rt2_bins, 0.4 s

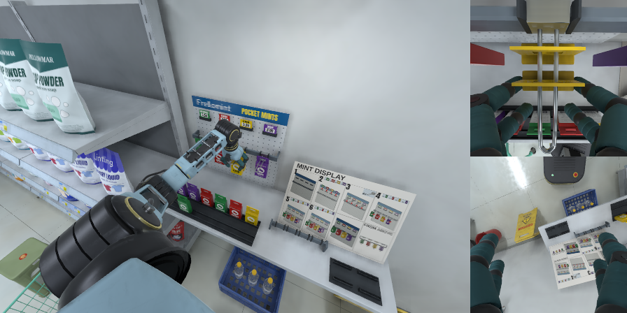R 375 -169 592, 0 0 -100, 0 100 0, 112, tips 19 -66 131, 19 66 131, -19 66 131, -19 -66 131. L 526 474 229, 29 11 -95, 34 -94 0, 52, tips 19 33 131, 19 -35 131, -19 -28 131, -19 28 131. Base. Head 45 40. Camera 113 62 762, 54 54 -64, 71 -71 0

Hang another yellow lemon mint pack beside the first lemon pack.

0 128 128 128 128 128 128 0 128 128 128 128 128 128 128 128 128 128 128 128 128 128 128 128 128 128 121 128 135 129 128 118 129 128 124 128 128 132 128 128 128 128 128 128
